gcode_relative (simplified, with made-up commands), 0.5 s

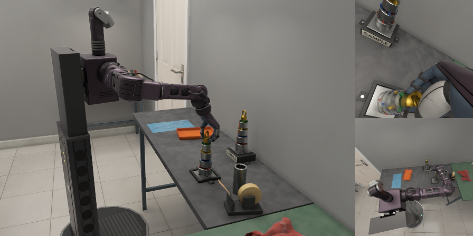R 331 -513 978, -23 14 -96, 82 -50 -27, 20, tips 11 22 105, 18 53 105, 4 56 106, -10 49 102, -23 51 92. Base. Camera -347 -1451 1478, 47 82 -34, 87 -50 1

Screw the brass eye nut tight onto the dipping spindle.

G91 G1 X1.0 Y-0.9 Z0.8 A0.0 B-0.1 C-21.9 S20.5
M100 (thumb) -0.3 -8.9 1.2
M100 (index) 0.7 3.7 1.1
M100 (middle) -0.4 5.8 1.0
M100 (ring) 0.0 1.1 0.0
M100 (little) -0.1 1.0 0.0
